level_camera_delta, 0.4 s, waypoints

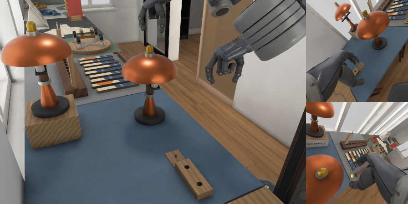R 0 227 940, 0 100 0, -87 0 50, 60, tips 15 9 124, 24 84 125, 7 84 125, -10 40 66, -22 39 60. L 219 315 680, 0 100 0, 100 0 1, 55, tips 15 -12 124, 24 -82 126, 6 -82 126, -10 -40 66, -22 -39 59. Base. Camera 1348, 0 51 86, 100 0 0

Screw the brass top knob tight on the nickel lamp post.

R511503598500499499501t500500500i500500500m500500500r500500500l500500500 L500500500501500501501t500500500i500500500m500500500r500501499l500500500 B500500500
